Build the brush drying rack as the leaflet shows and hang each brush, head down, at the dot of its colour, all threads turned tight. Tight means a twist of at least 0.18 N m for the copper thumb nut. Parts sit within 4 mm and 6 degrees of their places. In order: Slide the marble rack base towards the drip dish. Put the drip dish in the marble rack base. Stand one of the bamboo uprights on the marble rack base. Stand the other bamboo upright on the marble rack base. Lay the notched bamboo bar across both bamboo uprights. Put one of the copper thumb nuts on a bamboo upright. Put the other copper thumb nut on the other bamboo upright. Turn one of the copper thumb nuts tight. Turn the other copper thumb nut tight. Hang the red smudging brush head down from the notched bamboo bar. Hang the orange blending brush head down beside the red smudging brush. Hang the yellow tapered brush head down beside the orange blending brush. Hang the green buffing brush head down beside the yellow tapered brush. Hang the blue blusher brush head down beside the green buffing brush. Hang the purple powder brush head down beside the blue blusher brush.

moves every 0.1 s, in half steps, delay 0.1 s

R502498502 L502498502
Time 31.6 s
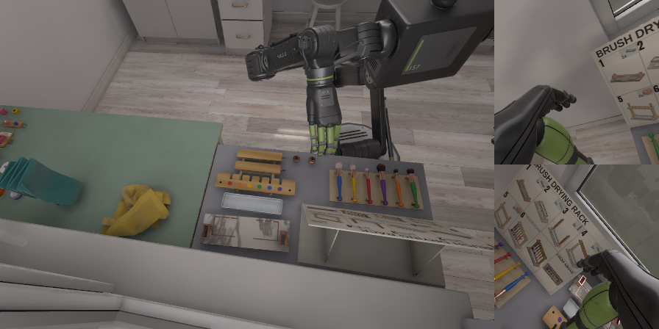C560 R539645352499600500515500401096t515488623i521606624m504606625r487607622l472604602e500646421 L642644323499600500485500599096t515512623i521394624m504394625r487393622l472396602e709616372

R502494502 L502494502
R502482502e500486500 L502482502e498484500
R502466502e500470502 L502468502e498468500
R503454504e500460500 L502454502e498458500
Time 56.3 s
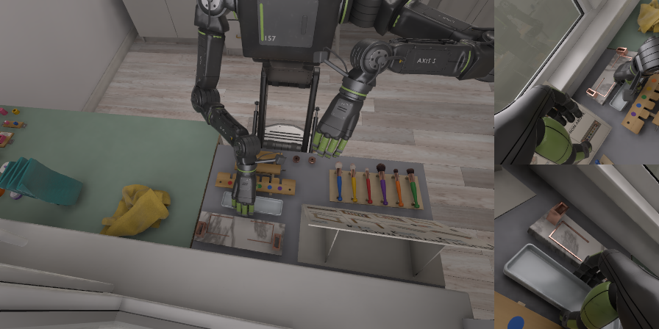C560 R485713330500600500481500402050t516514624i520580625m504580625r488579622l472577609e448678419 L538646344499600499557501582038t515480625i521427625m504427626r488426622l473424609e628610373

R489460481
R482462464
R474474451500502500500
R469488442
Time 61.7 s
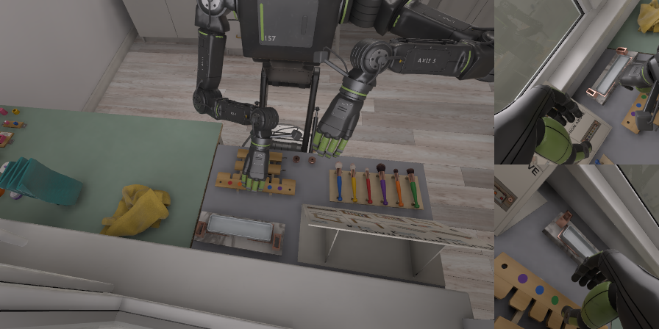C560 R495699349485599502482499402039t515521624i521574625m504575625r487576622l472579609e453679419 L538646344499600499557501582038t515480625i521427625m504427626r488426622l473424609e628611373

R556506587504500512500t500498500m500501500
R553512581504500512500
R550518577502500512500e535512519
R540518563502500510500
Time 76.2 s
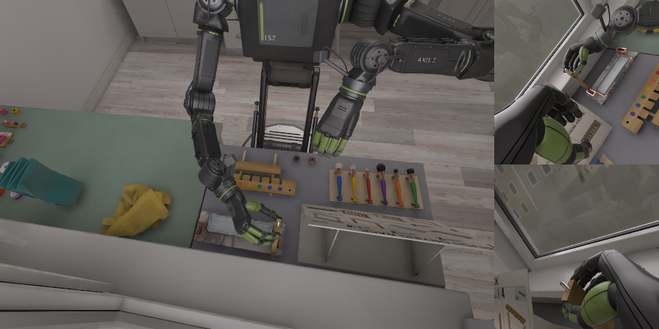C560 R503667296590538477484480403030t516524624i521569625m504570625r487566622l473567609e447667403 L538646344499600499557501582038t515480625i521427625m504427626r488426622l473424609e628610373

hold
Rm500489496
hold
hold
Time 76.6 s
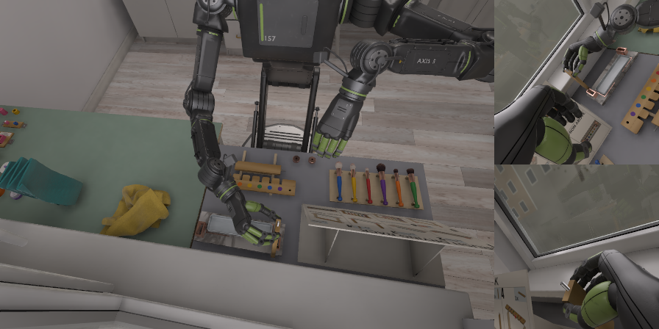C560 R503667296590538477484481403030t515525624i521569625m504570625r487567622l473567609e446667403 L538646344499600499557501582038t515480625i521427625m504427626r488426622l473424609e628610373

R498494502t500527491i499485496m500491497
R498492502t500524492i499486496
R500488502
R500488502r501497500
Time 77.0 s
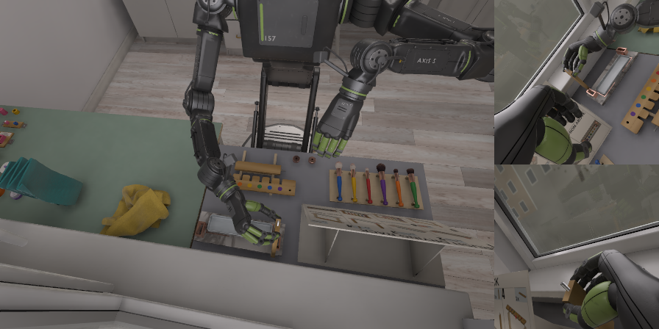C560 R503666296590538477484481403031t515524624i521569625m504570625r487567622l473567609e446667403 L538646344499600499557501582038t515480625i521427625m504427626r488426622l473424609e628610373

R499488504
R499490504
hold
hold
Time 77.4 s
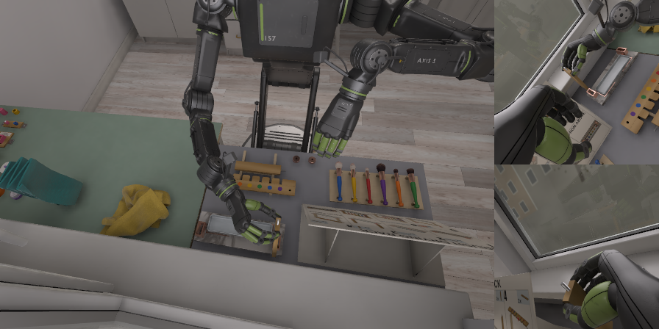C560 R503664296590538477484481403031t515524624i521569625m504570625r488567622l473567609e446666403 L538646344499600499557501582038t515480625i521427625m504427626r488426622l473424609e628610373

hold
R498498502498500502500
R498498502496500503500
R498498502497500505500
R500500502497500505500
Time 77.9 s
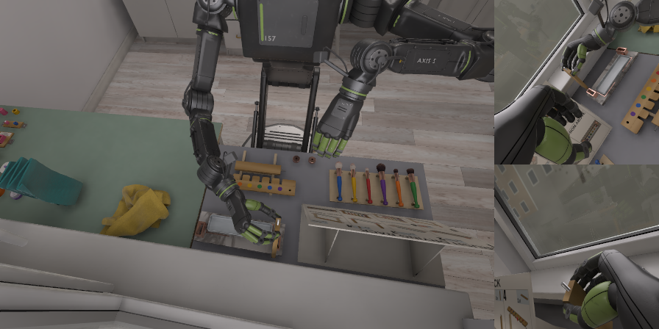C560 R503664296589539477484479404031t515524624i521569625m504570625r488567622l473567609e446666403 L538646344499600499557501582038t515480625i521427625m504427626r488426622l473424609e628610373

hold
hold
Rm500492497r500496499
hold
hold
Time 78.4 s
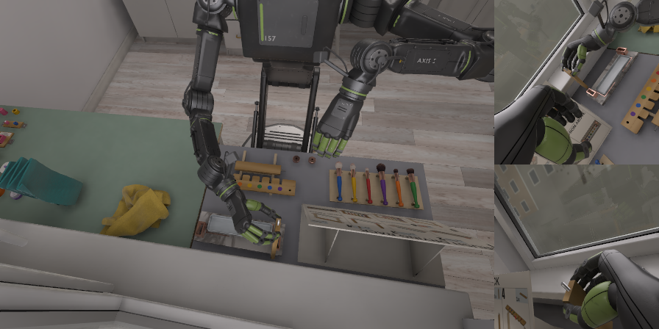C560 R503665295588540476484478404031t515524624i521569625m504570625r488566622l473567609e446666403 L538646344499600499557501582038t515480625i521427625m504427626r488426622l473424609e628610373

R498496502504500497500
R498496502510500497500
R498494502515502494500
R498494502519502493500
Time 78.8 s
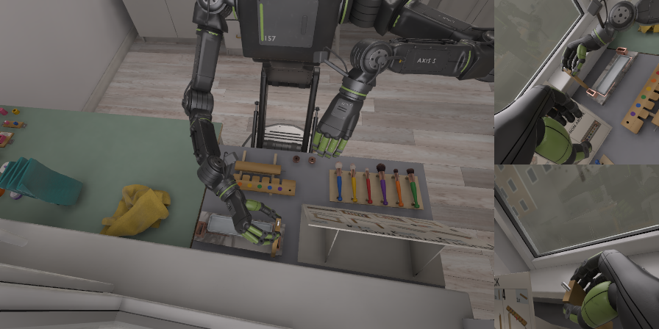C560 R503665295589540478484483403031t515524624i521569625m503570625r487566622l473567609e445665402 L538646344499600499557501582038t515480625i521427625m504427626r488426622l473424609e628610373

R500494502519502493500
R498494502519502493500
R500498502514502496500
R498502502506502499500
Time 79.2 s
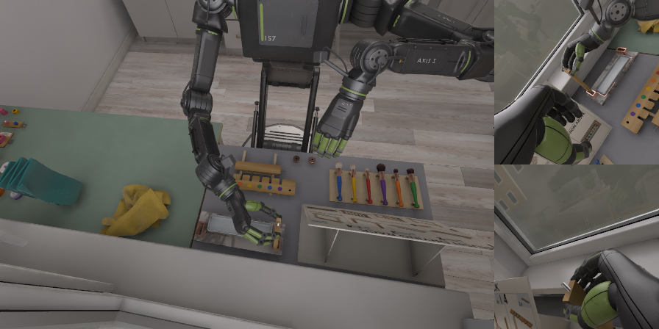C560 R504664296591538482482498402031t515524624i521569625m503570625r487566622l473567609e445664401 L538646344499600499557501582038t515480625i521427625m504427626r488426622l473424609e628610373

R500502502502500500500
R499498504
hold
hold
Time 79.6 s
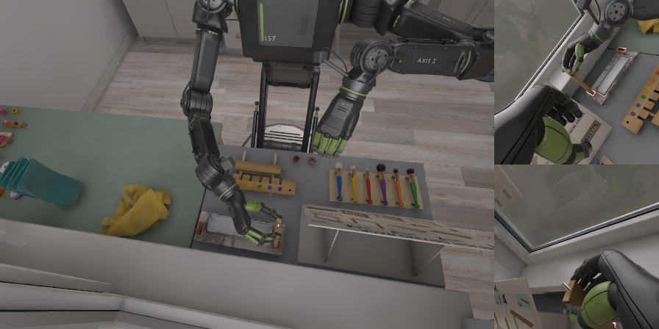C560 R504665296591538483481500402031t515524624i521569625m503570625r487566622l473567609e445664401 L538646344499600499557501582038t515480625i521427625m504427626r488426622l473424609e628610373

hold
hold
R500500502
R500502502498502500500
R501504504
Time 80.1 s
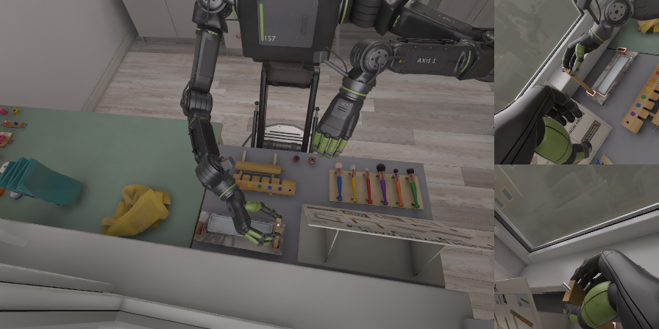C560 R504665295591538482481499402031t515524624i521569625m503570625r487566622l473567609e445664401 L538646344499600499557501582038t515480625i521427625m504427626r488426622l473424609e628610373

R501506504
R499508504
R498510502
R498510502
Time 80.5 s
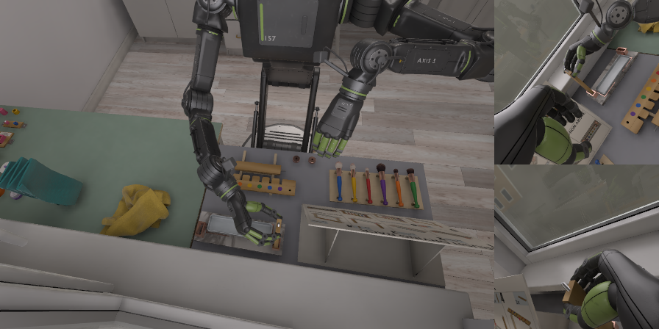C560 R504667296591538481480499402031t515524624i521569625m503570625r488566622l473567609e446665401 L538646344499600499557501582038t515480625i521427625m504427626r488426622l473424609e628610373

R498498502500500500500t501527491i500485496m501491497
R498496502t501530490i500484495r500496499
hold
hold
